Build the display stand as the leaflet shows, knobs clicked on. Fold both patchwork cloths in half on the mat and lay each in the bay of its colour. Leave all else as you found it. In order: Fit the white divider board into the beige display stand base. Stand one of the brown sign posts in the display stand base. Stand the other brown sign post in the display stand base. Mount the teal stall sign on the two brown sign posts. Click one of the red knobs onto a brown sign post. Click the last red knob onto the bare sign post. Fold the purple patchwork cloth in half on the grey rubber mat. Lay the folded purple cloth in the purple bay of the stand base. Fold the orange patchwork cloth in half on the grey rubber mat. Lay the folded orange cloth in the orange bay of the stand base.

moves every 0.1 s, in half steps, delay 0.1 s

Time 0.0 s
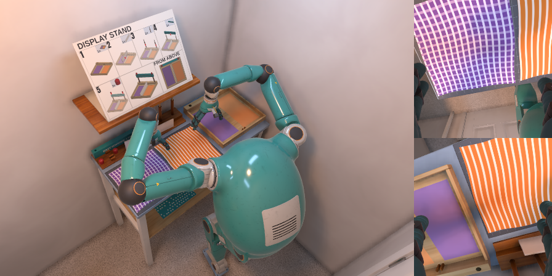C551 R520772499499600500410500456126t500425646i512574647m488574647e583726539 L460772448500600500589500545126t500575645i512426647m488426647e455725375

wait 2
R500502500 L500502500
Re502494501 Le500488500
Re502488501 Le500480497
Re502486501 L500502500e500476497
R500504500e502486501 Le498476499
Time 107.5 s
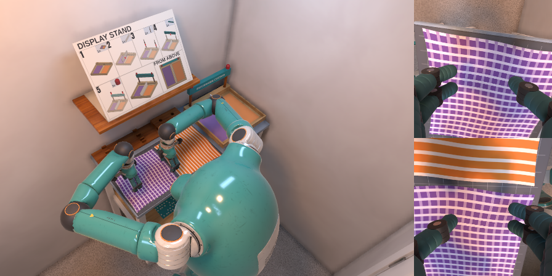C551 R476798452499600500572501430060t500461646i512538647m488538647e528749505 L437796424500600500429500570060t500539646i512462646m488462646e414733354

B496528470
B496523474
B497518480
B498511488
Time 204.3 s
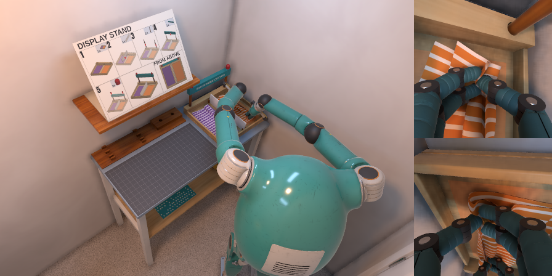C551 R584807552490588547427526436000t500490643i512503645m488504646e637745467 L554807585489579560569463562000t500502644i512490645m488491646e536742482

R498494498t500501499i500503499m500503499 L498498500t500502498i500500499m500501498
R498494500t500491502i500514501m500514501 L498496502t500515501i500492501m500491500
R498492500t500488502i500516501m500516501 L498494502t500518501i500490501m500489501
R498492498t500489502i500514502m500514501 L502492500t500516502i500490502m500489502
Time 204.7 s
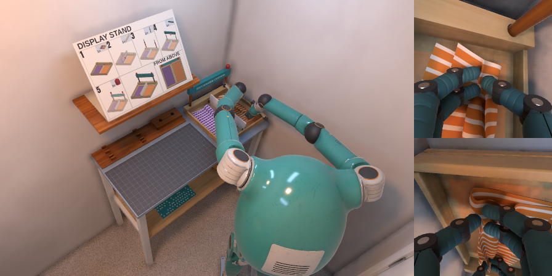C551 R584806552490588547427526436007t500487644i512510645m488511646e637745467 L554806585489579560568463563006t500510644i512487645m488488645e536742482

R500492500i500507501m500507501 L502492500t500508501i500495501m500494501
R500488500t500498500m500502500 L500488500t500502500m500498500
R500480502 L500482500
R502466502 L502466502
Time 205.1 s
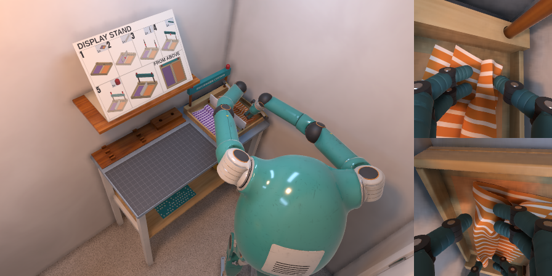C551 R584804552490588547427526436024t500479645i512520647m488520647e638744467 L554804585489579560569463563024t500521645i512480647m488480646e535741482

R502454502 L504452502
R502450502e513470511 L502448504
R502454502 L502454502
R502468502 L502470502
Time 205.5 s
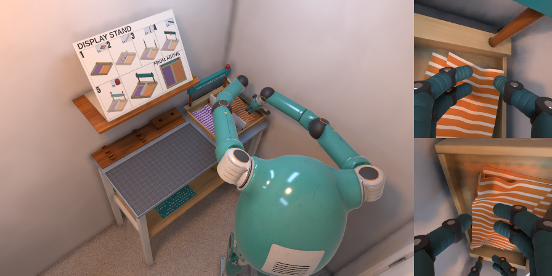C551 R584794552490588547427526436024t500479645i512520647m488520646e640740469 L555794586489579560569463562024t500521645i512480647m488480646e533736483

hold
hold
hold
hold
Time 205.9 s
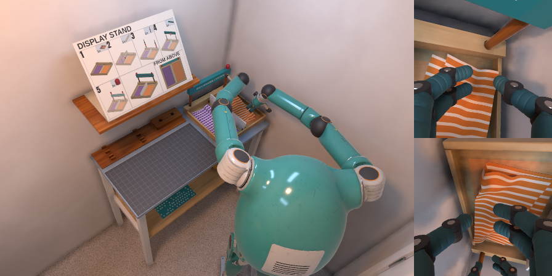C551 R585791552490588547427526436024t500479645i512520647m488520646e641738470 L555791586489579560569463563024t500521645i512480647m488480646e532734483

hold
L492520503504502500500t500496500i500505500m500504500
L485540508506502499500
L487550507t500496500m500504500
L496546504504500500500t500499500m500501500
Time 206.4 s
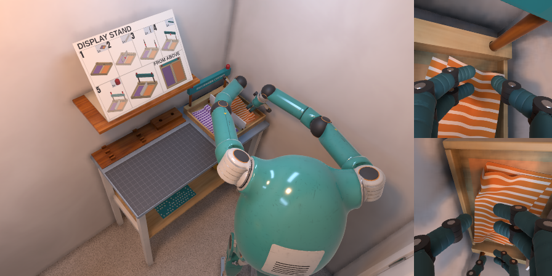C551 R584791552490588547427526436024t500479645i512520647m488520646e641738470 L553797587489578562569461561017t500518645i512484647m488483646e532736483

L500540500t500493498i500506498m500505499
L500534498t500498500i500502500m500501500
L498528500t500493497i500506498m500506498
L500522500t500502501i500498501m500500501
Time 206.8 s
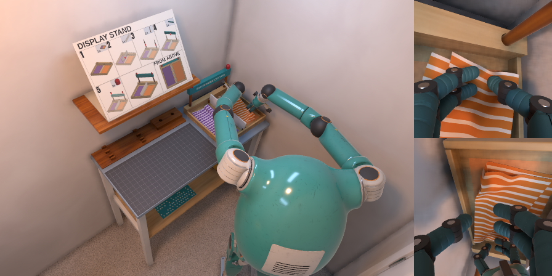C551 R584791552490588547427526436024t500479645i512520647m488520646e641738470 L552806587490577563569460561009t500513644i512488646m488486646e536743482

L500512500m500499501
hold
Lm500496502
Lm500495502
hold
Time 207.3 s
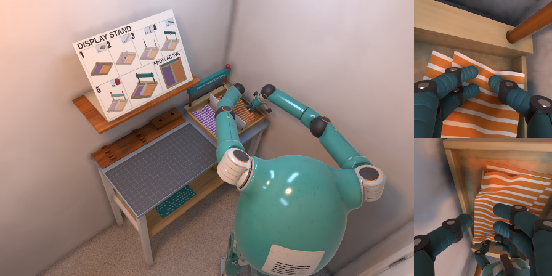C551 R584791552490588547427526436024t500479645i512520647m488520646e641738470 L552807587489577563569460560011t500515645i512486647m488489645e537743482

L500504500m500494503
L500502498m500493503
L491502491
L482504484m500492503
L474504480
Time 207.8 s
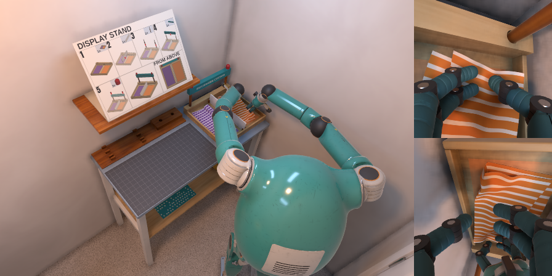C551 R585791552490588547427525436024t500479645i512520647m488520646e641738470 L551807586490577563569460560011t500515645i512486647m488488646e534743482

L476500480
L485482487m500492502
L493460495m500492502
L498448500m500498500
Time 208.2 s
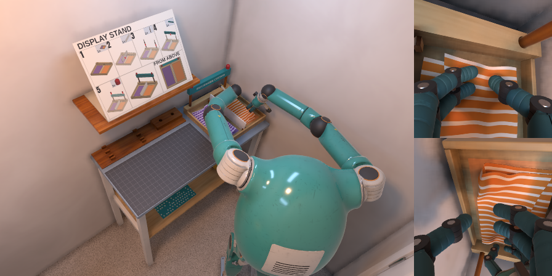C551 R584792552490588547427525436024t500479645i512520647m488520646e641738470 L548804583489577563569460561014t500515645i512486647m488482648e524741481

L500452500m500503499
L500472500m500505498
hold
hold
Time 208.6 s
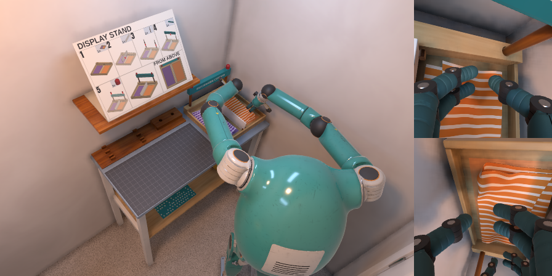C551 R584791552490588547427526436024t500479645i512520647m488520646e641737470 L547796583489577563569460561013t500515645i512486647m488484647e521735481

hold
R488490475 L500486478
R477482448 L500472456
R471478432 L496462442
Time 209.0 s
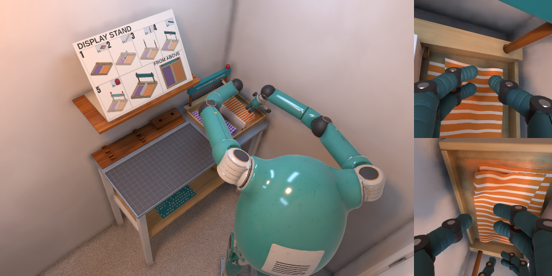C551 R583790549490588547427526436024t500478645i512520647m488520646e643738470 L548794580489577563569460560013t500515645i512486647m488485646e518735480

R469478427 L496462436
R467476425 L496458434
R465476425 L498458436
R465476425 L498460436e456464476
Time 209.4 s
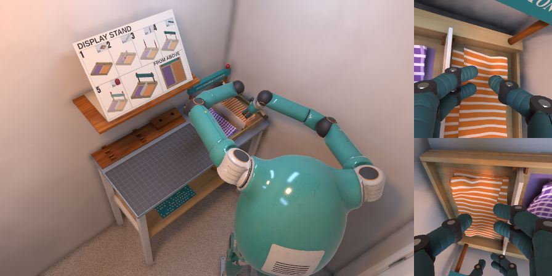C551 R575784530490588547427526436024t500478645i512520647m488520646e648739471 L547784564489577563569460560013t500515645i512486647m488485646e502726474

R467476427 L496460436
R467474425 L496458434
R467476427 L498460436
R470478437 L499464446
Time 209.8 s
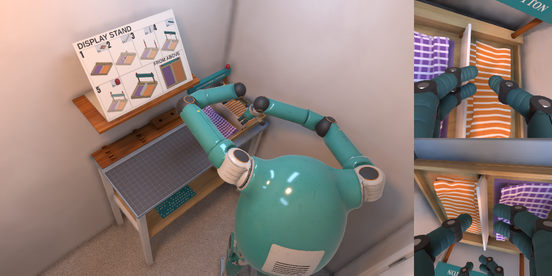C551 R568779516490588547427526436024t500479645i512520647m488520646e647738471 L546776551489577563569460560013t500515645i512486647m488485646e495721470

R477484450 L498474460
R487492473 L500486478
R495498492500500500500
hold
